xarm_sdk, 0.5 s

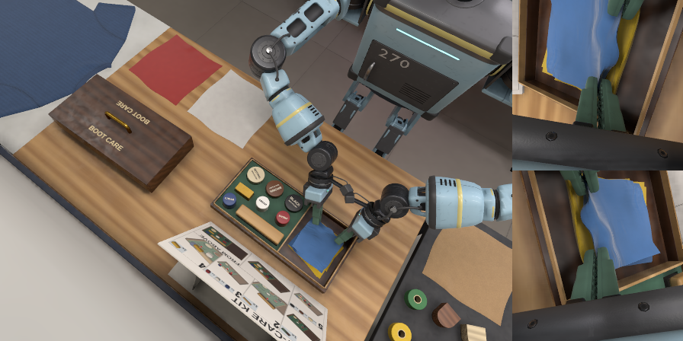R 569 14 39, 51 41 -75, 84 -7 54, 3. L 581 101 39, 51 -22 -83, -84 7 -54, 4. Base. Camera 926 -31 969, -37 -19 -91, -56 82 6
right.set_servo_cartesian([569.4, 14.4, 38.7, 144.6, -22.2, 100.3])
right.set_gripper_position(20)
left.set_servo_cartesian([581.1, 101.0, 39.3, -147.2, -8.4, -100.4])
left.set_gripper_position(28)
base.move(0.0, 0.0, 0.0)

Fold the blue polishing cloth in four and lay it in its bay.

right.set_servo_cartesian([569.2, 14.6, 38.6, 144.6, -22.2, 100.4])
right.set_gripper_position(136)
left.set_servo_cartesian([581.2, 101.2, 39.3, -147.2, -8.4, -100.4])
left.set_gripper_position(136)
